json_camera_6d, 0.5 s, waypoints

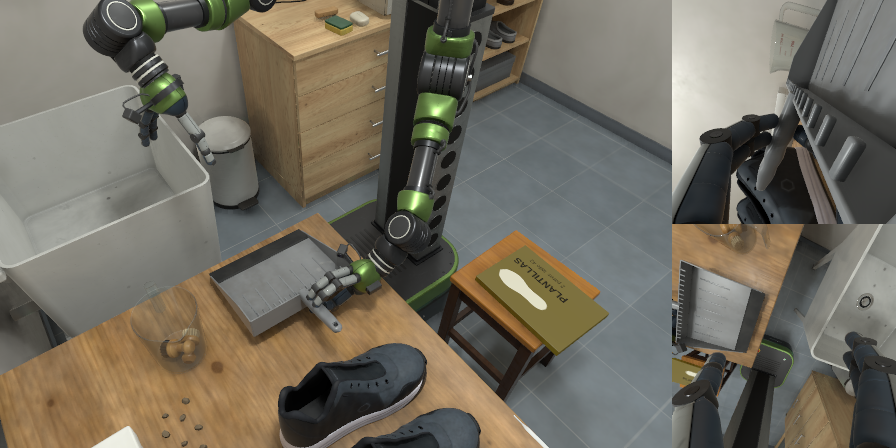R -306 -149 958, 0 68 73, -89 -33 31, 126, tips 0 -75 146, 12 74 147, -12 74 147. L -39 156 978, -82 42 -38, -4 63 78, 17, tips 0 17 144, 12 -14 144, -12 -20 145. Camera 918, 0 -68 -73
{"right": {"position": [-0.306, -0.149, 0.958], "rotation": [-0.448, 0.651, -0.612, -0.894, -0.327, 0.307], "gripper": 0.126, "thumb": [0.000, -0.075, 0.146], "index": [0.012, 0.074, 0.147], "middle": [-0.012, 0.074, 0.147]}, "left": {"position": [-0.039, 0.156, 0.978], "rotation": [-0.568, -0.651, 0.504, -0.035, 0.631, 0.775], "gripper": 0.017, "thumb": [0.000, 0.017, 0.144], "index": [0.012, -0.014, 0.144], "middle": [-0.012, -0.020, 0.145]}}

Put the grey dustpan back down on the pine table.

{"right": {"position": [-0.306, -0.150, 0.959], "rotation": [-0.448, 0.651, -0.613, -0.894, -0.326, 0.307], "gripper": 0.126, "thumb": [0.000, -0.075, 0.146], "index": [0.012, 0.074, 0.147], "middle": [-0.012, 0.074, 0.147]}, "left": {"position": [-0.038, 0.178, 1.002], "rotation": [-0.569, -0.655, 0.498, -0.034, 0.623, 0.781], "gripper": 0.002, "thumb": [0.000, -0.004, 0.134], "index": [0.012, 0.001, 0.138], "middle": [-0.012, 0.003, 0.136]}}
